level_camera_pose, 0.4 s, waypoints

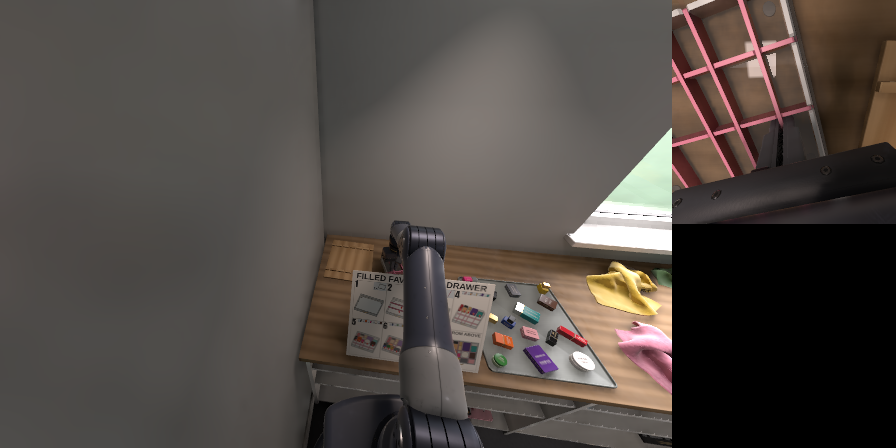R 258 805 646, 1 100 -7, -99 0 -13, 3. Base. Camera 825, 0 64 77, 100 0 0
R564701412501600493401500487003 B500500500

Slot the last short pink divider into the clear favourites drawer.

R564702412501600493401500487014
